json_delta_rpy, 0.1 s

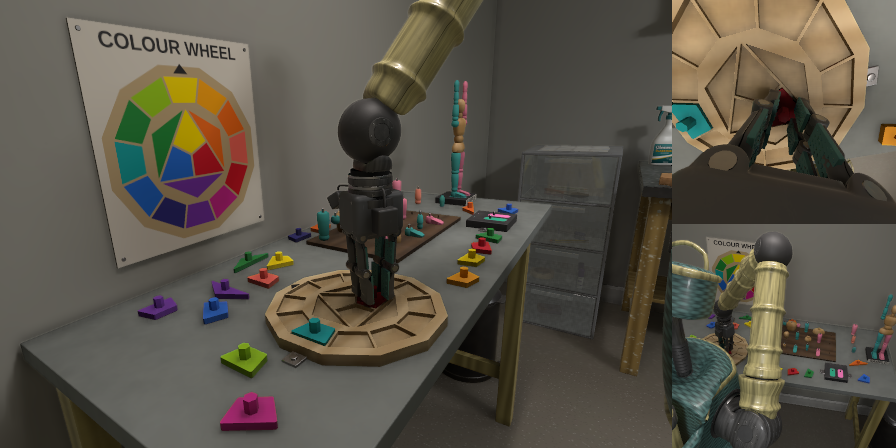R 496 220 39, 0 0 -100, -16 -99 1, 22. Base. Camera 62 570 297, 80 -53 -27, -56 -83 -4

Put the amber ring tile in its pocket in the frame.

{"arm": {"position": {"x": 0.8, "y": -0.4, "z": 6.2}}}
